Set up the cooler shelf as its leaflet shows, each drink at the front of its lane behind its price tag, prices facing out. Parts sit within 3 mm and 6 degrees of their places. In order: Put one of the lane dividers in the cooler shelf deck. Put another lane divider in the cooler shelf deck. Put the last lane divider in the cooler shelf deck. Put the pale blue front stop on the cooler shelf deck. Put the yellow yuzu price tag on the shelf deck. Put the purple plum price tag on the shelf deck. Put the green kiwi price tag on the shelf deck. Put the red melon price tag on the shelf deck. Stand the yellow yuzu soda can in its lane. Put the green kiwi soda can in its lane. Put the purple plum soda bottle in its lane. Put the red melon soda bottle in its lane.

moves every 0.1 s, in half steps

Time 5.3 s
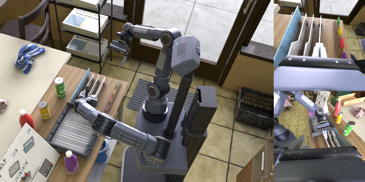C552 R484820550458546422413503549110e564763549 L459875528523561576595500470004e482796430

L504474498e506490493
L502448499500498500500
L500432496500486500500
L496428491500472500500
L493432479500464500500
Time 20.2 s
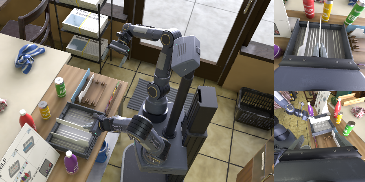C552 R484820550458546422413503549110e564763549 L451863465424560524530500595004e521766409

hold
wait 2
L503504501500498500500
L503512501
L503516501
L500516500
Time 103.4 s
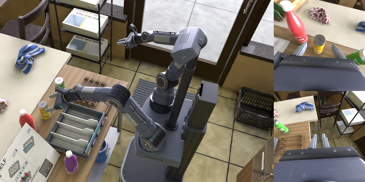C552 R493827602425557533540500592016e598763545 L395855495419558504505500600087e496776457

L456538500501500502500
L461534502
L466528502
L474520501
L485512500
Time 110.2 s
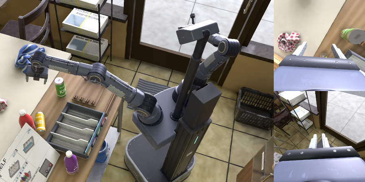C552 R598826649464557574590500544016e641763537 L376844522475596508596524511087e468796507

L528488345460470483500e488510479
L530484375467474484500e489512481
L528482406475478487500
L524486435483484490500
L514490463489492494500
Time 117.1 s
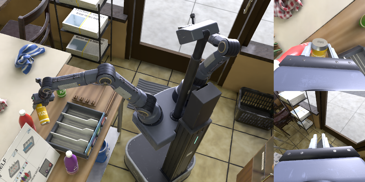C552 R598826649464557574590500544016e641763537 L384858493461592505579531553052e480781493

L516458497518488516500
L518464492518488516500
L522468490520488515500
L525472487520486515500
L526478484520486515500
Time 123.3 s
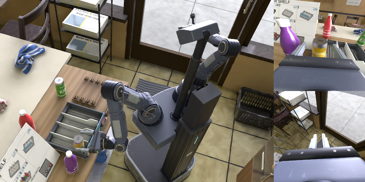C552 R598826649464557574590500544016e641763537 L448856439402517512513500599092e491778467

L532444514499512492500
L502442545499520487500
L472450574497524484500
L452464594495526485500
L443482599494524485500
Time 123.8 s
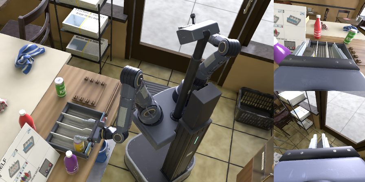C552 R598826649464557574590500544016e641763537 L446844453408527528529500596092e514764479

L442494602494522487500
L445496603494522487500
L449496601494522487500
L450494603494520487500
L454494604494520487500
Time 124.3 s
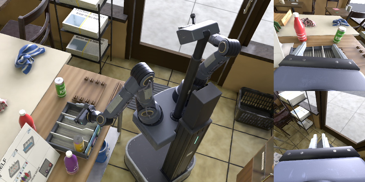C552 R598826649464557574590500544016e641763537 L432842480419540544548500588092e525761480

L457496605492522488500
L459496606492522488500
L462496607492520488500
L465496608492520488500
L467496609491522491500
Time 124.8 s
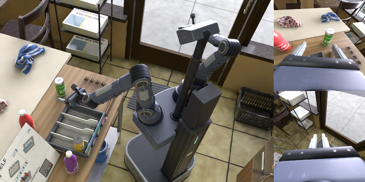C552 R598826649464557574590500544016e641763537 L421842508434552555564500577092e520762478

L467500604491522491500
L468506602491520491500
L475522572492514492500
L484530542497508497500
L492522517499504498500
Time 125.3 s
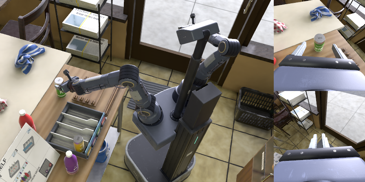C552 R598826649464557574590500544016e641763537 L413845530446560560574500567092e507766480

L497508503
hold
hold
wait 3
L504498498
hold
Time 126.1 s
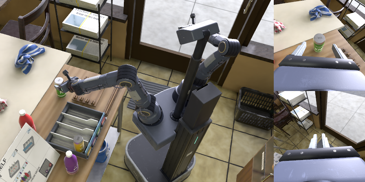C552 R598826649464557574590500544016e641763537 L413847530447560560575500566092e506766480

hold
hold
L493514510
L483528521
L474540529
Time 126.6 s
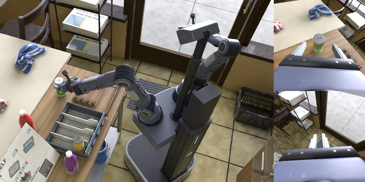C552 R598826649464557574590500544016e641763537 L411851533447560560575500566092e503767481

L469544533501500502500
L472542535e448528506
L474534531
L480526524
L483520521
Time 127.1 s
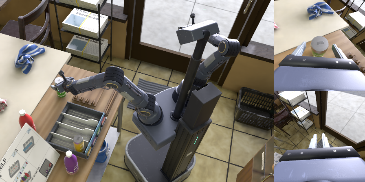C552 R598826649464557574590500544016e641763537 L403861541447559560575500566092e490774483

L490510513
L497502503
hold
hold
L502498499
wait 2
L502498499500500500460
L502498499500500500460
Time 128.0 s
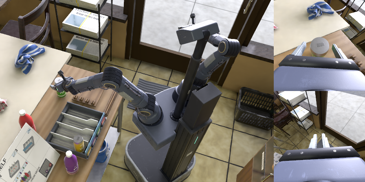C552 R598826649464557574590500544016e641763537 L402862542447559560575500566092e488775484

L502498499500500500460
L502498499500500500460
L502498499500500500460
L502498499500500500460
L502498499500500500490
L502498499500500500490
L502498499500500500490
hold
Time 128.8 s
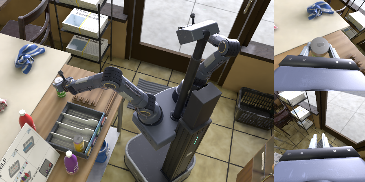C552 R598826649464557574590500544016e641763537 L402862542447560560575500566058e488775484

hold
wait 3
L502476499
L505452496
L512424482
L523414463501498502500
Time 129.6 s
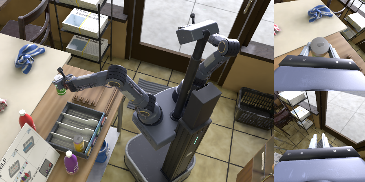C552 R598826649464557574590500544016e641763537 L404852539447560560575500567058e494772484

L536426438501494502500
L547444418501492502500
L552466409500492500500
L556474405500492500500
L560480408500492500500
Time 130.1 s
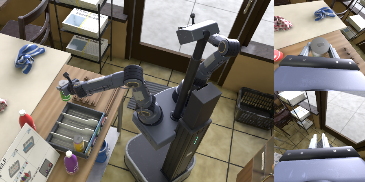C552 R598826649464557574590500544016e641763537 L416840518443560556570500572058e514764478

L562478409500492500500
L564480413500494500500
L567480414501494502500
L569480415500492500500
L573480417500492500500
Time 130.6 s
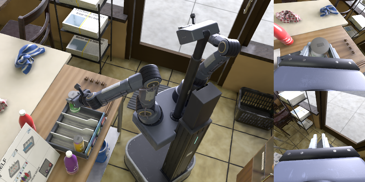C552 R598826649464557574590500544016e641763537 L433835495439560552565500576058e534761477

L574480421500492500500
L575482423500492500500e563498523
L574486426498494501500e551500526
L567496435498494501500
L546510456
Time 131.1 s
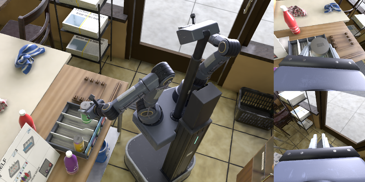C552 R598826649464557574590500544016e641763537 L452833476435560548559500580058e549761482

L522522480501498502500
L506520493
L501508497
hold
L502498499
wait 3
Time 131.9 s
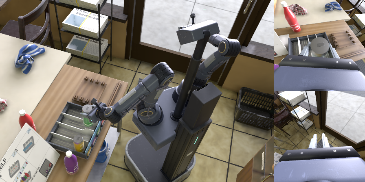C552 R598826649464557574590500544016e641763537 L453836475435559548559500581058e548761482

hold
L500498500
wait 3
L501520502
L501544502501500497500
L501566502
L502572499
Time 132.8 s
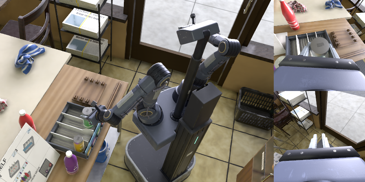C552 R598826649464557574590500544016e641763537 L453845475436560548559499581058e542760480

L502566499
L502548499
L502534499
L502520499
L502510499
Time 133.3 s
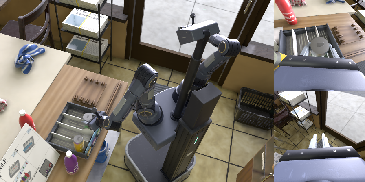C552 R598826649464557574590500544016e641763537 L453857475436560548559499581058e528761478

hold
hold
hold
L500502500500500500517
hold
hold
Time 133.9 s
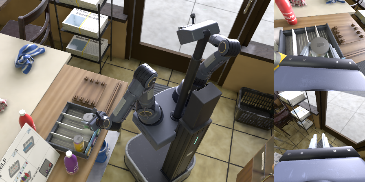C552 R598826649464557574590500544016e641763537 L453858475435559548559500581058e528761478

hold
hold
hold
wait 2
L514482492
L527462482
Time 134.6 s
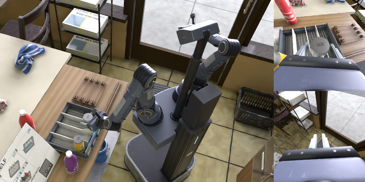C552 R598826649464557574590500544016e641763537 L454857474436560548559499580075e529761478

L531436477
L525422482
L516428491
L505446496
L498472501
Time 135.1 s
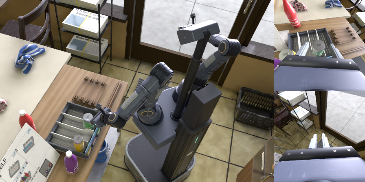C552 R598826649464557574590500544016e641763537 L459840471435560548559500581075e548761482

L498490501500500500500
hold
hold
hold
L497496497499498503500
L484490488497494508500
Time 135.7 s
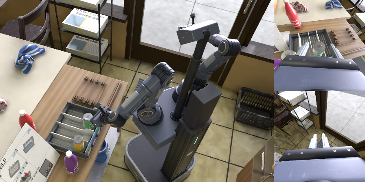C552 R598826649464557574590500544016e641763537 L458839470434559547558501581075e549761482

L467478475494488516500
L454466461490482522500
L443452446488474527500e521506484
L441442432490466531500e529510476
L442434419490458533500e531512471
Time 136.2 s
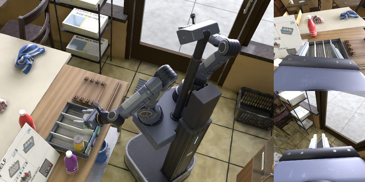C552 R598826649464557574590500544016e641763537 L445828457414545525536519591075e552762479

L451432404491452530500e531514467
L465440397495450524500e531516462
L480452391502446519500e531520456
L493470391507444510500e529524452
L508492400513446501500e526524451
